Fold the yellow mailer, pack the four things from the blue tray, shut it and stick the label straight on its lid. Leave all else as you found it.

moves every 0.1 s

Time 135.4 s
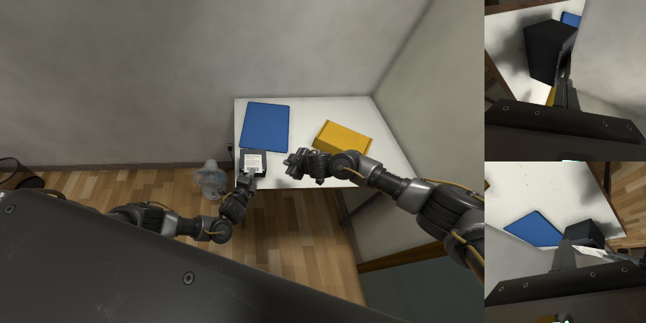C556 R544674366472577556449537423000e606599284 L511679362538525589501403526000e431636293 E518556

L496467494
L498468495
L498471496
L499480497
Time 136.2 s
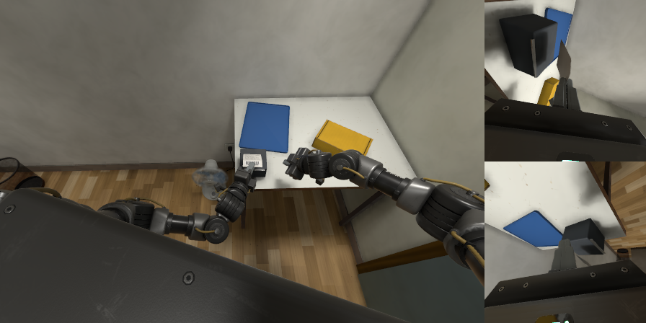C556 R544673366472577557449538423000e606599284 L510666360538524589501403526000e425635295 E518556

B506500495
B517500487
B531499478
L503503504 B542499470
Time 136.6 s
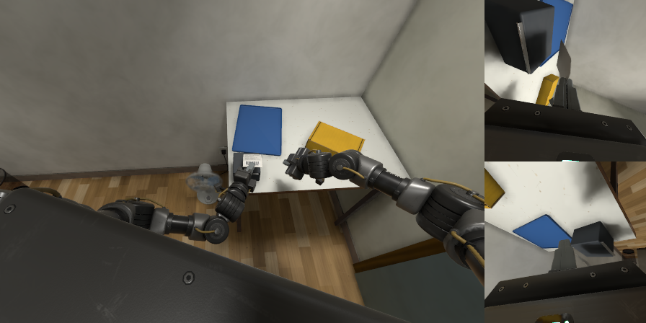C555 R545673367472577557449538423000e606599285 L511666360538524589501403525000e424635294 E518556

R503504504 B551499464
R502502502 B558498458
L501500501 B562497453
R501499499 L501499499 B565497451
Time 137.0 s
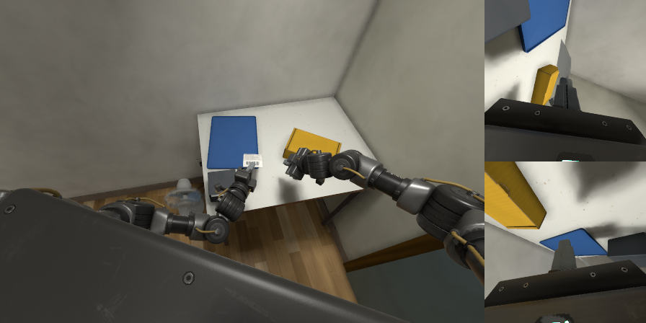C556 R545673366472578557449538423000e605599283 L511666360538524589501403526000e423635291 E518556

B565497453
B562497454
B557498457
B549498465
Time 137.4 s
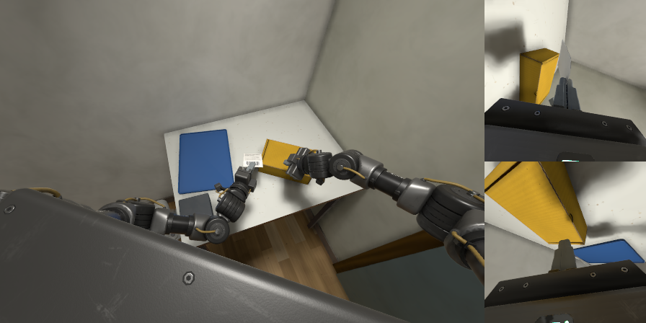C556 R544674366471578556449537423000e605599281 L510667359538525589501403526000e423635291 E518556

B540499471
B529499478
B516500488
R497498498 L498498498
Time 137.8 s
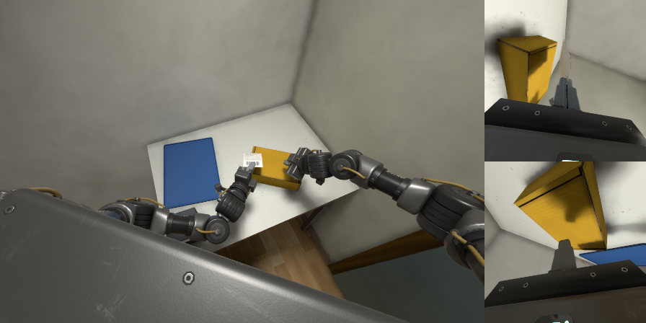C556 R544674366471578556449537423000e606599282 L510667359538525589501403526000e424635294 E518556

L497498497
hold
hold
hold
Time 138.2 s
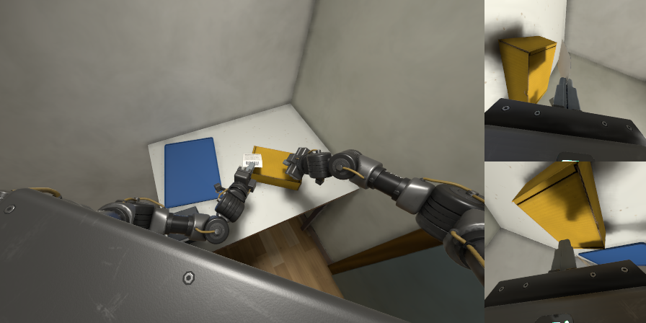C556 R544673366472577557449538423000e607599284 L511666360538524589501403526000e425635296 E518556

hold
hold
hold
R515499510500502500500 L514501504502503500500
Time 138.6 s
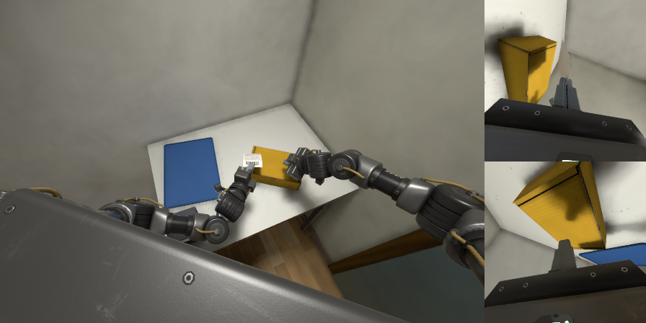C556 R545673366472577557449537423000e607599284 L511666360538524589501403526000e425635296 E518556

R531499523500504500500 L529503509503507500500
R541499531500505500500 L538504513504509499500
R538500528499505500500 L537504512503508499500
R524499518 L536504511504508500500
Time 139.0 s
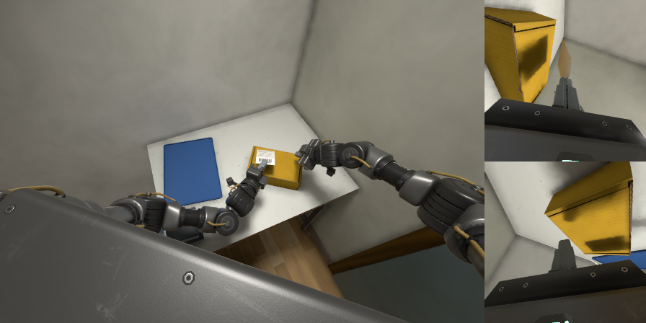C556 R559673377475578558444537426000e606596285 L525668364548519586503402520000e432634298 E518556

R508498506500502500500 L534505510504508500500
L527514508503507500500
L519520506502505500500
L510517502500503500500
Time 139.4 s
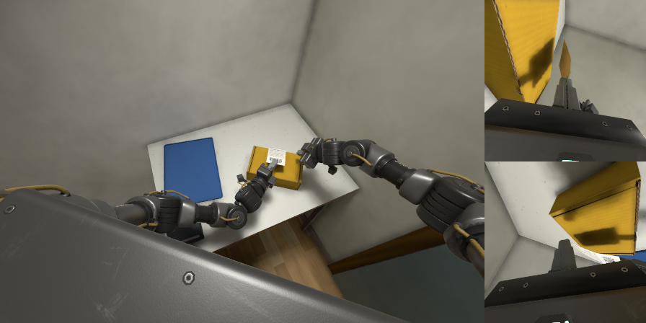C556 R560673378476578558443537427000e606596286 L535674367555515582504401516000e443634300 E518556

hold
hold
hold
hold
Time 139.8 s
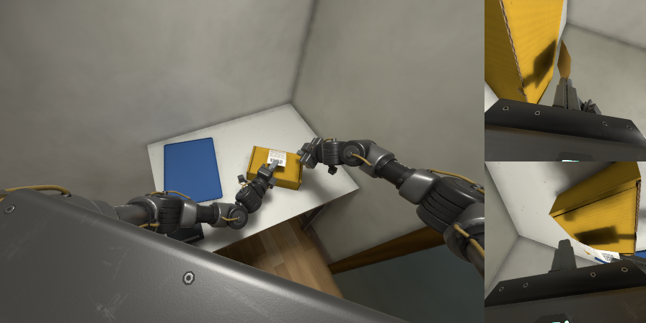C556 R560673378476578558443537427000e606596286 L536674367555516582504401516000e444634300 E518556

hold
R488504505 L500506499
R476507510 L499512497
R467510512 L498516495
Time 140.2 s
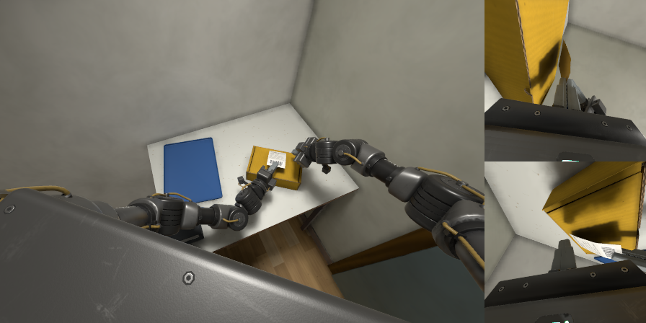C556 R554675380476578558443537427000e601597288 L535678366555516582504401516000e445634298 E518556

R470511512 L497515496
R474518509 L498515496
R482524506 L500514496
R491525502 L500510497
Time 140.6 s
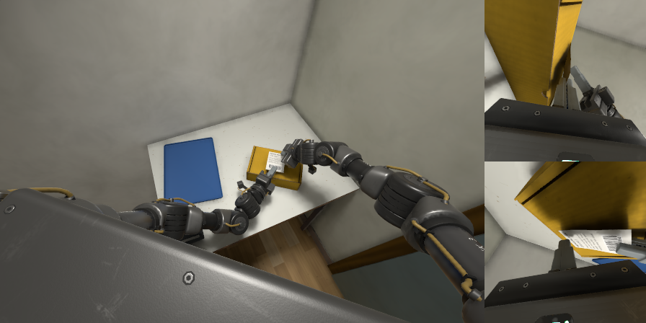C556 R545683384476578558443537427000e587600292 L535684365555516582504401516000e449635295 E518556

R497520501 L500504499501500500514
R499511500
hold
R500504499
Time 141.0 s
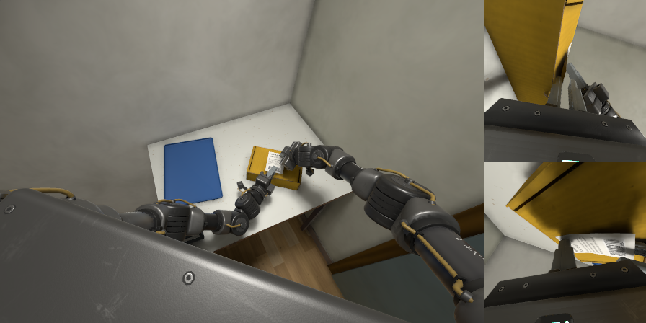C556 R545686385476577559443537427000e583602293 L535684365555515582504401515014e450636295 E518556

hold
L500498500
L500496501
L500496501
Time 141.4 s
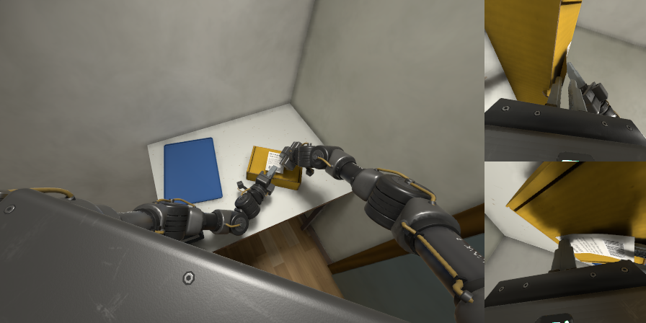C556 R545686385476577559443538427000e583603293 L535683365555515582504401515014e449636295 E518556

L498497500
L489496488e481501502
R499502499 L476494479
R497493496e510495501 L465489486
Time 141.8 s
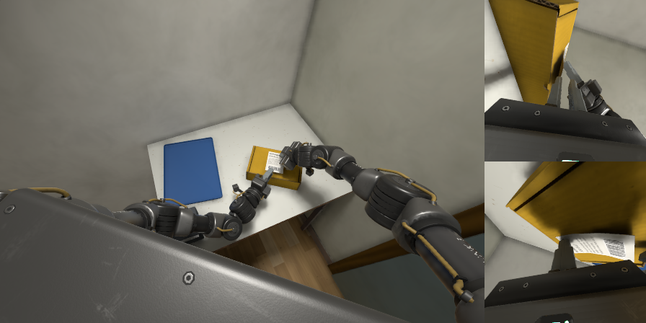C556 R544686384476577559443537427000e583602292 L528681360555515582504401516014e441636295 E518556

R492485491 L460483500500500500526
R485487481 L458480509
R480498472 L459480510
R484511477 L459479510
